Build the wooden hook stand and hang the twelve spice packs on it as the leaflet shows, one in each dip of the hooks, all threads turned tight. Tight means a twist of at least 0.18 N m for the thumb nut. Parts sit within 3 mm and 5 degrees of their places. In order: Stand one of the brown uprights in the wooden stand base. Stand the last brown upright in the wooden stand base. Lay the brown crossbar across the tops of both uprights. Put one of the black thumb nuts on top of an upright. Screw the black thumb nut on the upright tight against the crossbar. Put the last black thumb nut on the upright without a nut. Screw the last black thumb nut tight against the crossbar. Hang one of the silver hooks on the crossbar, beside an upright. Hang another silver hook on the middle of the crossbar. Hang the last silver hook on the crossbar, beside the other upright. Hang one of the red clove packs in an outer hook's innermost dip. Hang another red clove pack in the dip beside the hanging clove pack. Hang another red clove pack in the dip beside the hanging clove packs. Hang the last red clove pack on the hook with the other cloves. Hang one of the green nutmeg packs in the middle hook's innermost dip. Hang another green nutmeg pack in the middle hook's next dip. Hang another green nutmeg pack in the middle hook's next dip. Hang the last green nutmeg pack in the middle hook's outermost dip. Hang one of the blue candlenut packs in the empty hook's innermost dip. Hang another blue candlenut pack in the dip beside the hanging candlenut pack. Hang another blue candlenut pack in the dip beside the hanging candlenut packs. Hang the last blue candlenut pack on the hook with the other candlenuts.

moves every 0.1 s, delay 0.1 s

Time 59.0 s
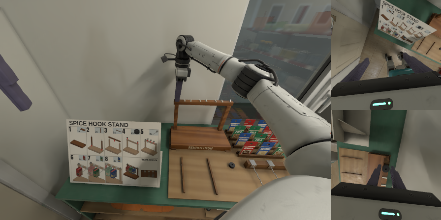C536 R517587392493600500506500600035e563537332 L424533286500600500587500549128e405484216 E470536

R500501500500500496500
R500501500
hold
hold
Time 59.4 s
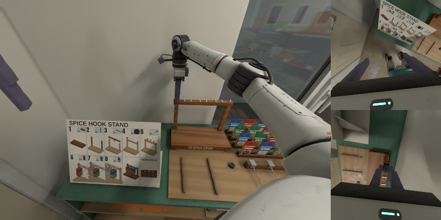C536 R517587392500600500506500600026e559536332 L424533286500600500587500549128e405484216 E470536

hold
hold
R500500500500521500500
R500500500500541500500
R500500500500547500500
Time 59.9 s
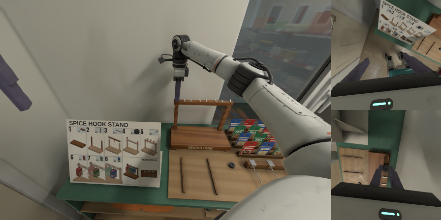C536 R517587392500600500510500600026e559536332 L424533286500600500587500549128e405484216 E470536

R500500500500545500510
R500500500500535500509
R500500500500518500500
R500500500500487500500
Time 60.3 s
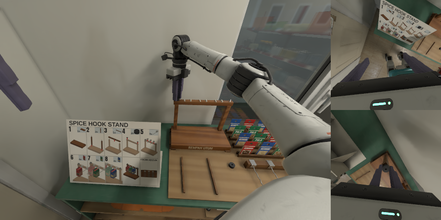C536 R517587392500600500574500568026e559537332 L424533286500600500587500549128e405484216 E470536

R500500500500459500500
R500500500500447500500
R500500500500445500500
R500500500500445500500
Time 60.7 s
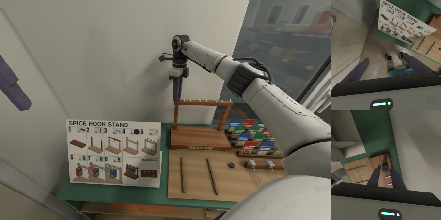C536 R517587392500600500545500589035e559537332 L424533286500600500587500549128e405484216 E470536

R500500500500446500500
R500500500500446500500
R500500500500445500500
R500500500500445500500
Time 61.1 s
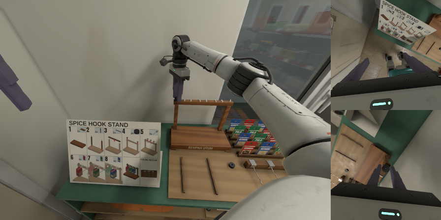C536 R517587392500600500465500594035e559536332 L424533286500600500587500549128e405484216 E470536

R500500500500445500500
R500500500500445500500
R500500500500446500500
R500500500500446500500
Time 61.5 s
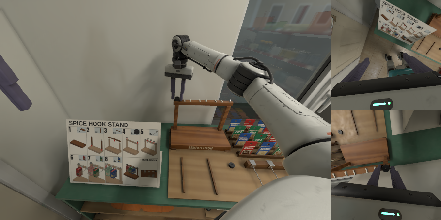C536 R517587392500600500403500526035e559536332 L424533286500600500587500549128e405484216 E470536

R500500500500449499480
R500500500501466499500
R500500500500489500500
R501500500500519500500
